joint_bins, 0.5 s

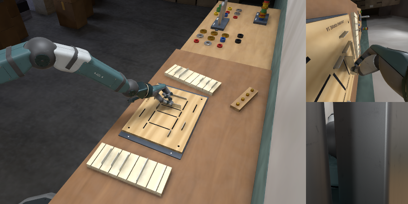R joints 50 71 64 -19 -49, 561 -626 49, -1 -70 -72, 96 -21 20, 0, tips 16 40 124, 17 51 125, 7 45 62. Torso joints 708. Base. Camera -240 -762 769, 72 20 -66, 27 -96 0

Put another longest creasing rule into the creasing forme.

128 131 128 124 127 0 128 128 128 128 128 128 128 128 128 128 128 128 128
